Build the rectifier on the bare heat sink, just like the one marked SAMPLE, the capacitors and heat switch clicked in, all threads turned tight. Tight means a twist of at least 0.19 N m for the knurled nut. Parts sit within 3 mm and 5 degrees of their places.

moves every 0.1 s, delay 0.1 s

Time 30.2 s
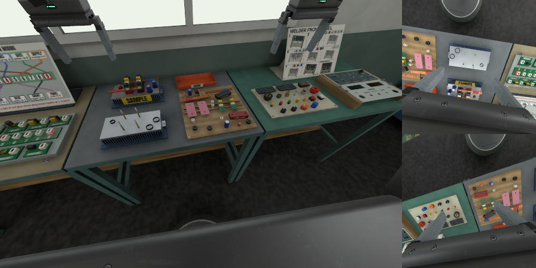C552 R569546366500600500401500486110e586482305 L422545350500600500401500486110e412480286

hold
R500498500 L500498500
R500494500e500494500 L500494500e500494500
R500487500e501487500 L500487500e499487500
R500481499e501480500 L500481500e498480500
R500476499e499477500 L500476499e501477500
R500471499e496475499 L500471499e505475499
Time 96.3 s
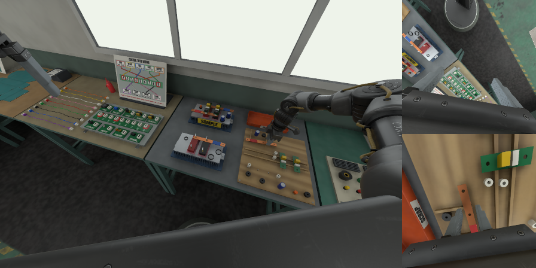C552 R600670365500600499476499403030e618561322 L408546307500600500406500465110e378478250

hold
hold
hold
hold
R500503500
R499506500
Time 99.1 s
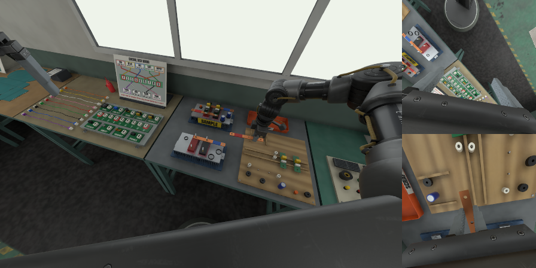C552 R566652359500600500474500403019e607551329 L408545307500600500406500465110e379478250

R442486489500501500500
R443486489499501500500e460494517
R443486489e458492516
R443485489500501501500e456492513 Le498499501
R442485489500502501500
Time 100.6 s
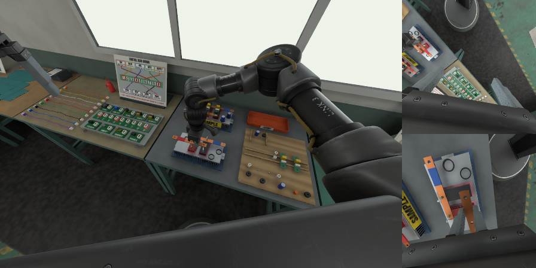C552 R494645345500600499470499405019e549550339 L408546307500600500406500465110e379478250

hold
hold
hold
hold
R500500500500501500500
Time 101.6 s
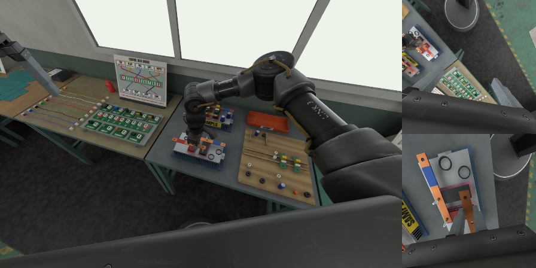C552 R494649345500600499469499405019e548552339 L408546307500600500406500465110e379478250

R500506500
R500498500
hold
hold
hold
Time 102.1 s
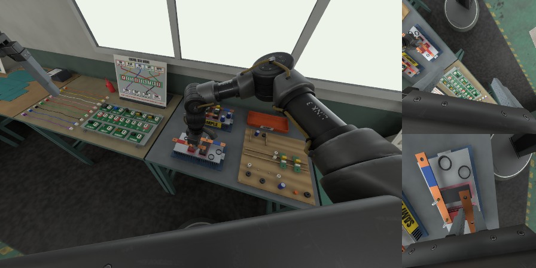C552 R494649345500600499469499405019e548552339 L408546307500600500406500465110e379478250

hold
hold
R500497500
R500495500
R500495500
hold
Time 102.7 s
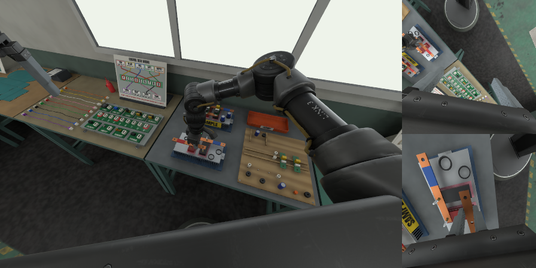C552 R494648345500600500469499405019e548551339 L408546307500600500406500465110e379478250

hold
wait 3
R501501499501500500500
R501503499
R501504500
R500505500
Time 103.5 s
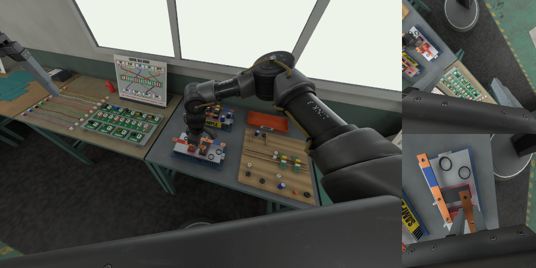C552 R494649345500600500469500405019e548552339 L408546307500600500406500465110e379478250

R500505500
R500505500
R500505500
R500505500
R500505500
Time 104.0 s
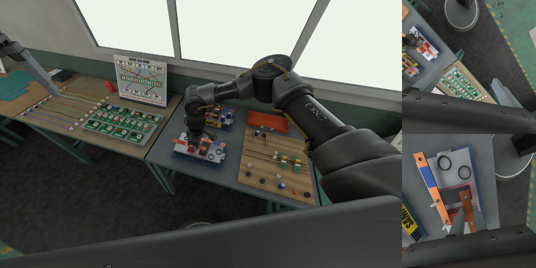C552 R494651345500600500469500405019e548554339 L408546307500600500406500465110e379478250

R500505500
R500505500
R500505500
R500505500
R500505499
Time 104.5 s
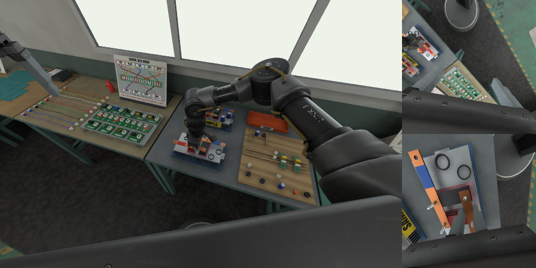C552 R494654345500600500469500405019e547556339 L408546307500600500406500465110e379478250

R501505500
R501505500
R500505500
R500505499
R500504500
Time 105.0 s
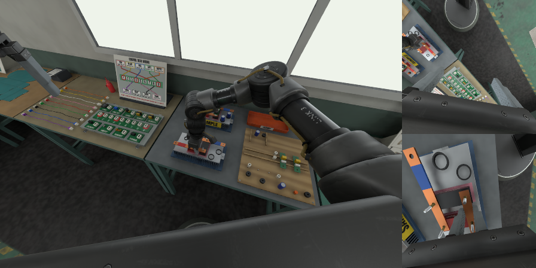C552 R494657345500600500469500405019e547558338 L408546307500600500406500465110e379478250

R500502500
hold
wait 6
R500500500500500500511
hold
hold
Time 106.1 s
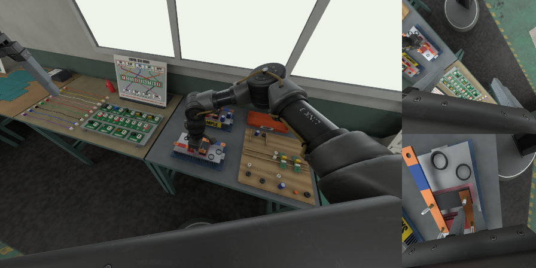C552 R494658345500600500469500405019e547559338 L408546307500600500406500465110e378478250

hold
hold
hold
R500497500
R500491500
R501481500
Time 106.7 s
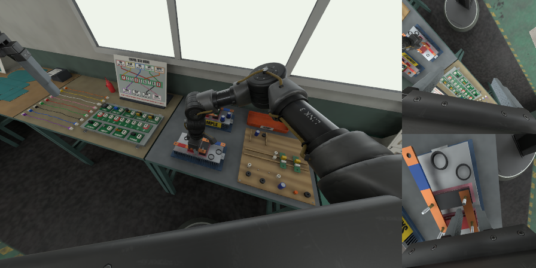C552 R494656345500600500469500405030e547558338 L408546307500600500406500465110e379478250

R502471499
R509470497500496500500
R521477496500489500500
R536491493499481499500
R547504491499475500500e542494502
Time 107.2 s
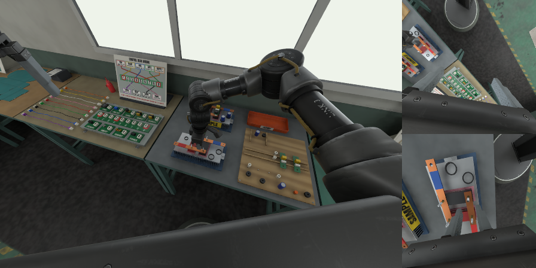C552 R502645344500600500482500402030e557549340 L408546307500600500406500465110e379478250

R553513490500472500500e547498501
R556518489500471500500e548504498
R556521488500470500500e548505496
R555522488500471500500e547508494
R553520489500471500500
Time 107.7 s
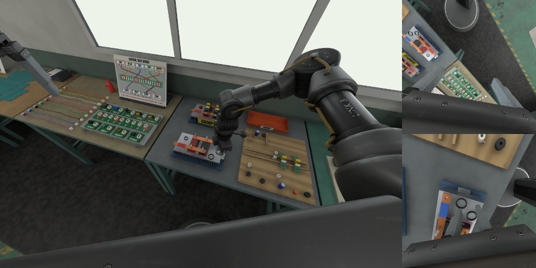C552 R529654338499600500532501405030e580551338 L408546307500600500406500465110e378478250

R554521489500471499500
R554521490500471500500
R554521489500472500500e550519480
R550521490500474500500e550522477
R543520491500477500500e543521477
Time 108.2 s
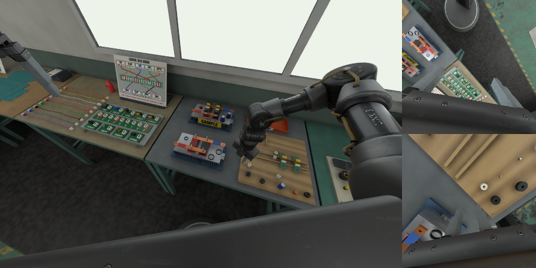C552 R555664333500600500572500431030e604558330 L408546307500600500406500465110e378478250

R532516494500483500500e530514482
R520513496500489499500e517511489
R509508498500494499500
R503504500
hold
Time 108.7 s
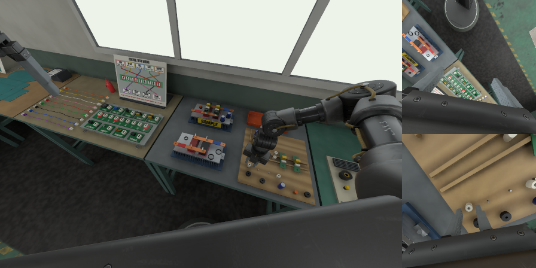C552 R565670331500600500584500446030e613563325 L408546307500600500406500465110e379478250

hold
hold
R500504500
R500508500
R499510499
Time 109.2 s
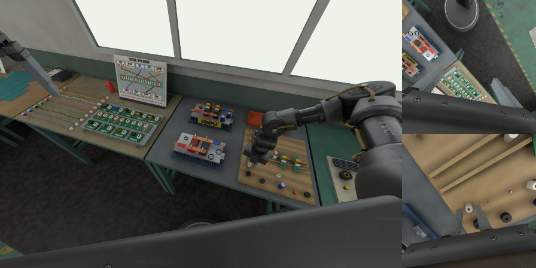C552 R565672331500600500584500445030e612564325 L408545307500600500406500465110e378478250

R499509499
R500507500
hold
R500501500
hold
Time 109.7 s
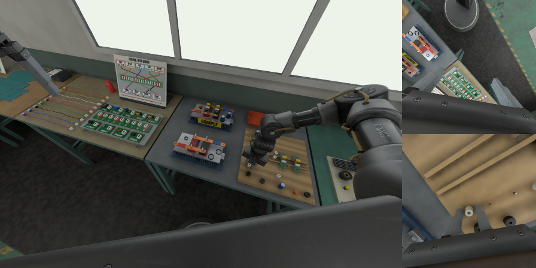C552 R565675331500600500584500445030e612566325 L408545307500600500406500465110e378478250

R500500499500500501470
hold
R500500500500500500500
hold
hold
hold
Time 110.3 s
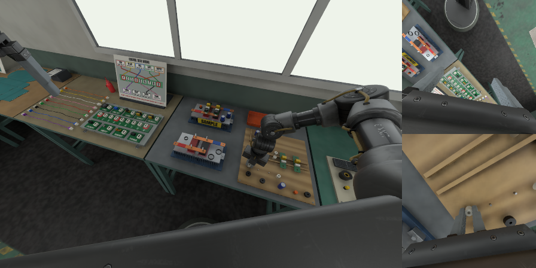C552 R565675331500600500584500445015e612566325 L408545307500600500406500465110e379478250

R500497500
R499491500
R493482503500499500500
R483473508500498500500
R470469513500497500500
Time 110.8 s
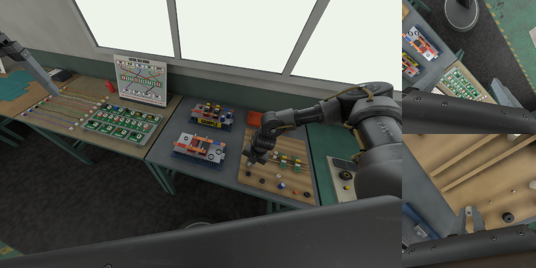C552 R562668332500600500584500446015e611562326 L408545307500600500406500465110e378478250

R460470519500496500500e466479520
R453474522500495500500e456482522
R451478523500495499500e452483521
R450480522500495499500
R450480523500495500500
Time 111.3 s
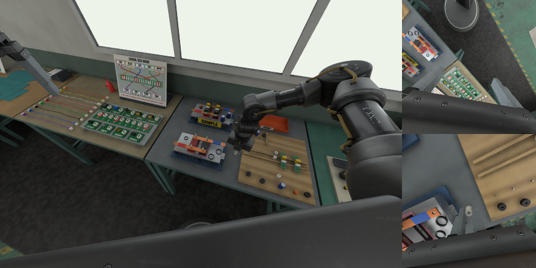C552 R540655342500600500588500453015e590553336 L408545307500600500406500465110e379478250

R451481523500495501500
R450481523500494501500
R449481523501494500500
R449481524501495500500
R450483524501495500500
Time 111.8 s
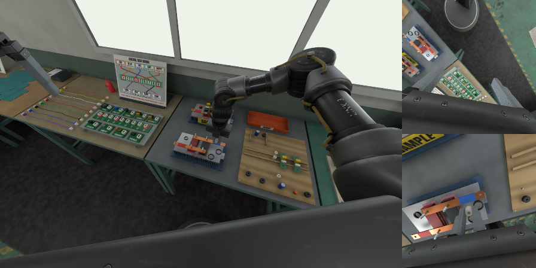C552 R514646354500600500592500462015e566548340 L408545307500600500406500465110e379478250

R450485523500495500500e446491498
R453492521500495500500e445494495
R461500518501496500500e454503494
R473508513501497500500e466509494
R486511507
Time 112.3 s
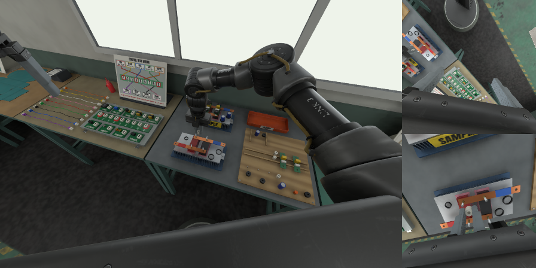C552 R494644364500600500595500469015e543548338 L408546307500600500406500465110e379478250

R495509503
hold
R501501500
hold
hold
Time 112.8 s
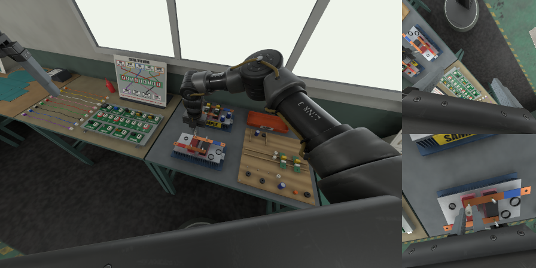C552 R492646365500600500595500469015e540550337 L408546307500600500406500465110e378478250

hold
hold
R501501500
R501503500
R501505499
R500505499
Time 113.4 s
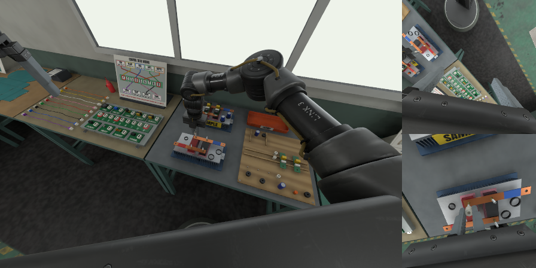C552 R492647365500600500595500469015e540551337 L408546307500600500406500465110e378478250

R500506500
R500500500
hold
hold
hold
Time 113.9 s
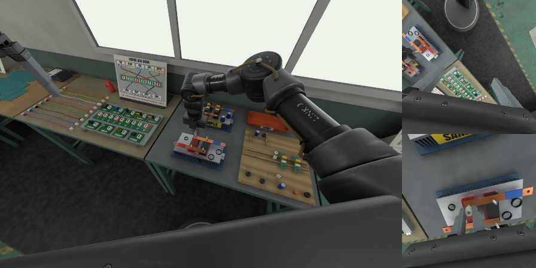C552 R492648365500600500595500469015e540551337 L408546307500600500406500465110e379478250

hold
hold
R500497499
R500495499
hold
R501498500
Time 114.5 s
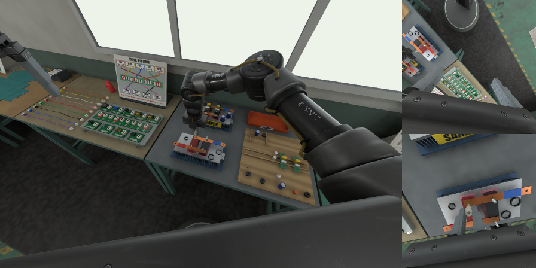C552 R492646364500600500595500469015e541550337 L408546307500600500406500465110e378478250

hold
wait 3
R499499500
R499501500
R500503500
R500505500
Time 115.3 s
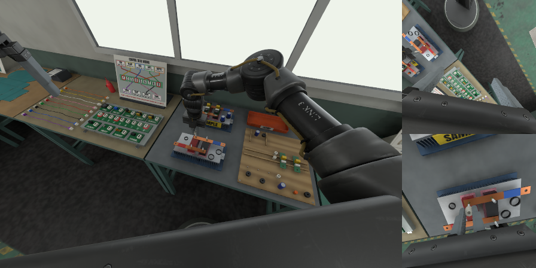C552 R492646365500600500595500469015e540551337 L408546307500600500406500465110e378478250

R500506500
R500506500
R500506500
R500506500
R500506500
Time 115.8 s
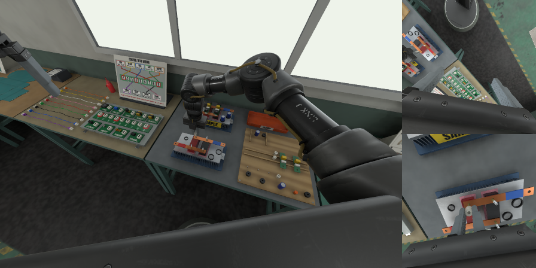C552 R492649365500600500595500469015e540553337 L408546307500600500406500465110e378478250

R500505500
R500505500
R500506499
R500506499
R500506500
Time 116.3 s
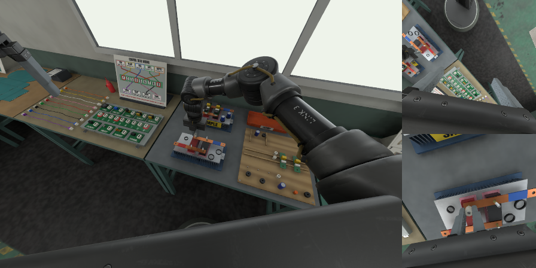C552 R492652365500600500595500469015e539555337 L408546307500600500406500465110e378478250

R500506500
R501506500
R501505500
R500504500
hold
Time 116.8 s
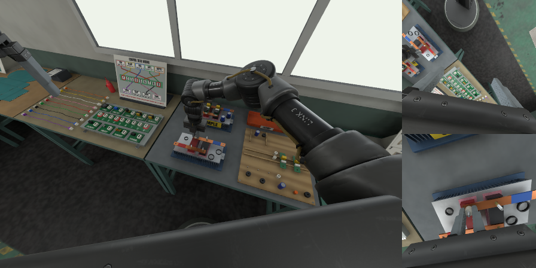C552 R492655365500600500595500469015e539557337 L408546307500600500406500465110e378478250

R500500500
hold
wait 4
R500500500500500500512
hold
hold
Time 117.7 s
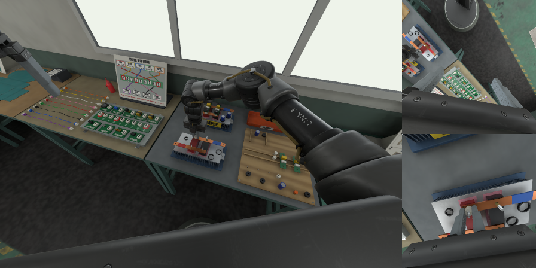C552 R492655365500600500595500469024e539557337 L408546307500600500406500465110e378478250

hold
hold
R500496499
R500489499
R503480499
R508473497
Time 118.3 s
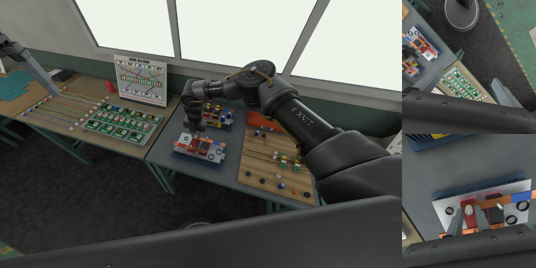C552 R492653364500600500595500469027e540554337 L408546307500600500406500465110e379478250

R521476490
R536485483
R549497478
R554505476499500501503
R555510475
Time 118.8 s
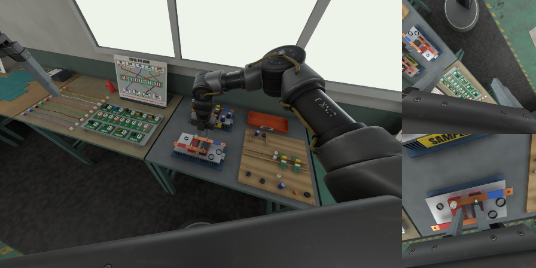C552 R508645358500600501595500469027e562549340 L408546307500600500406500465110e379478250

R554513475499500500500e554503497
R554513474e551502494
R553513475
R553513475
R554514475
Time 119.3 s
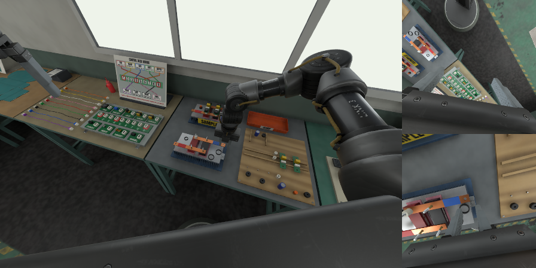C552 R534652345500600500595500469030e589552336 L408546307500600500406500465110e378478250

R555514475
R554514475
R553513475e549504476
R554513474
R553512475
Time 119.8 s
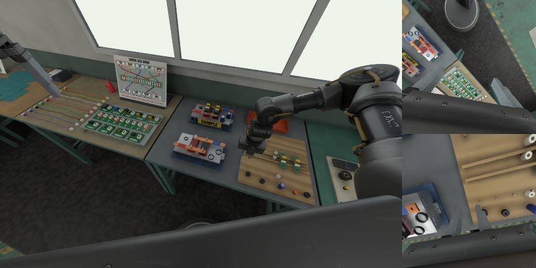C552 R561658333500600500595500469030e614554325 L408546307500600500406500465110e378478250

R553512475e552514459
R555514475
R555515475
R548515478
R541514481e530508460
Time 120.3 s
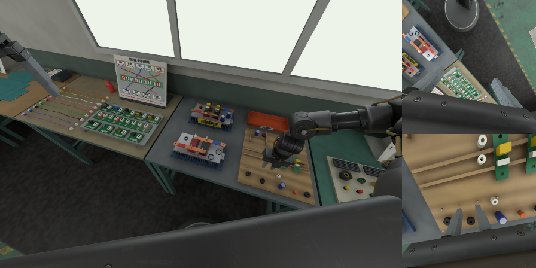C552 R588665320500600500595500469030e637560303 L408546307500600500406500465110e378478250

R529512487e521509469
R518511492e512507481
R508508496e505502493
R503504499e501500499
R500500500
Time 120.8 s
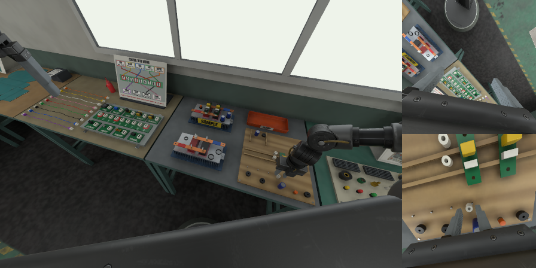C552 R599670315500600500595500469030e643562295 L408546307500600500406500465110e378478250

hold
hold
R499503500
R498506499
R499508499
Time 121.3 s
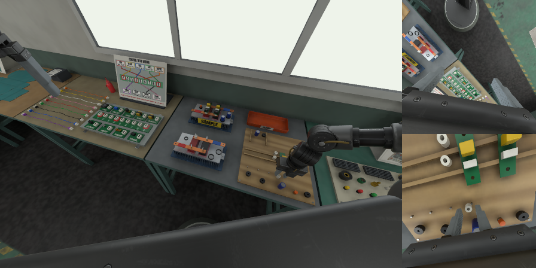C552 R599671315500600500595500469030e642563295 L408546307500600500406500465110e378478250

R499507499
hold
R500502500
hold
R500500500500500500470
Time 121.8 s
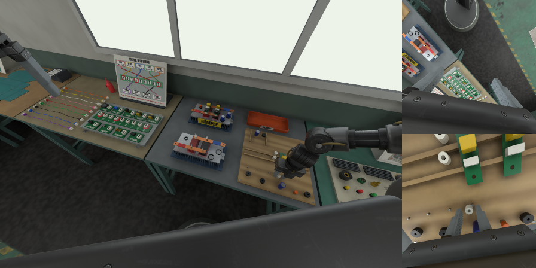C552 R599674315500600500595500469030e642564296 L408546307500600500406500465110e378478250

hold
hold
hold
hold
hold
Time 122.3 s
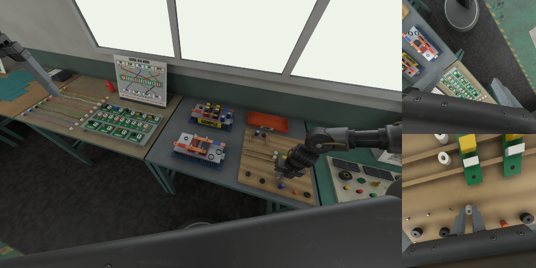C552 R599673315500600500595500469015e642564296 L408546307500600500406500465110e378478250

R498498500
R495493501
R486488504
R473484508
R461483512
R452483514
